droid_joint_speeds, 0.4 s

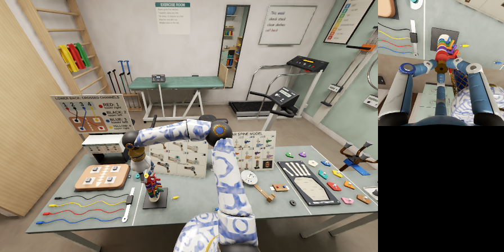R joints 10 57 84 100 -58 79 -158, 408 305 262, 1 1 -100, -45 -89 -1, 22, tips 0 -18 146, 17 10 145, -17 10 146. Torso joints 574. Base. Camera 26 139 852, 78 -12 -61, -15 -99 0

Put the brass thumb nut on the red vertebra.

[0.00, 0.02, -0.02, 0.03, -0.02, -0.03, 0.01, 0.95, 0.000, 0.000, 0.000, 0.000, 0.000, 0.000, 0.000, 0.000, 0.000, 0.000, 0.000, 0.000, 0.000]
